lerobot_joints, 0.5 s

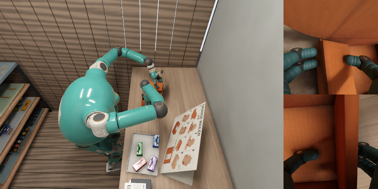R joints 112 25 -89 101 -99 82 36, 415 56 2, 17 -9 -98, -42 -91 2, 40, tips 0 -29 129, 12 29 131, -12 28 130. L joints 62 77 -42 110 -89 51 -76, 536 202 53, 34 -53 -78, -53 -79 31, 48, tips 0 34 130, 12 -31 131, -12 -31 131. Torso joints 419. Base. Camera 203 -694 1030, 12 65 -75, 98 -20 -1
{"right_j1.pos": 112.5, "right_j2.pos": 24.6, "right_j3.pos": -89.1, "right_j4.pos": 100.5, "right_j5.pos": -99.4, "right_j6.pos": 82.1, "right_j7.pos": 35.9, "right_grip.pos": 32, "right_thumb_x.pos": 0.0, "right_thumb_y.pos": -29.0, "right_thumb_z.pos": 128.5, "right_index_x.pos": 11.5, "right_index_y.pos": 28.5, "right_index_z.pos": 130.5, "right_middle_x.pos": -11.5, "right_middle_y.pos": 27.8, "right_middle_z.pos": 130.4, "left_j1.pos": 61.8, "left_j2.pos": 77.4, "left_j3.pos": -42.0, "left_j4.pos": 109.9, "left_j5.pos": -88.8, "left_j6.pos": 51.1, "left_j7.pos": -76.3, "left_grip.pos": 38, "left_thumb_x.pos": 0.0, "left_thumb_y.pos": 33.8, "left_thumb_z.pos": 129.8, "left_index_x.pos": 11.5, "left_index_y.pos": -30.9, "left_index_z.pos": 130.6, "left_middle_x.pos": -11.5, "left_middle_y.pos": -30.7, "left_middle_z.pos": 130.8, "t1.pos": 418.9, "forward.pos": 0.0, "left.pos": 0.0, "turn_left.pos": 0.0}

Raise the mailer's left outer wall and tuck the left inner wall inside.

{"right_j1.pos": 112.1, "right_j2.pos": 23.5, "right_j3.pos": -90.1, "right_j4.pos": 99.5, "right_j5.pos": -99.7, "right_j6.pos": 82.2, "right_j7.pos": 35.7, "right_grip.pos": 39, "right_thumb_x.pos": 0.0, "right_thumb_y.pos": -37.3, "right_thumb_z.pos": 134.4, "right_index_x.pos": 11.5, "right_index_y.pos": 27.8, "right_index_z.pos": 130.7, "right_middle_x.pos": -11.5, "right_middle_y.pos": 30.0, "right_middle_z.pos": 132.4, "left_j1.pos": 63.6, "left_j2.pos": 77.8, "left_j3.pos": -44.5, "left_j4.pos": 114.1, "left_j5.pos": -100.2, "left_j6.pos": 52.6, "left_j7.pos": -65.2, "left_grip.pos": 28, "left_thumb_x.pos": 0.0, "left_thumb_y.pos": 33.3, "left_thumb_z.pos": 130.0, "left_index_x.pos": 11.5, "left_index_y.pos": -18.3, "left_index_z.pos": 130.6, "left_middle_x.pos": -11.5, "left_middle_y.pos": -17.9, "left_middle_z.pos": 130.9, "t1.pos": 418.3, "forward.pos": 0.0, "left.pos": 0.1, "turn_left.pos": 0.0}
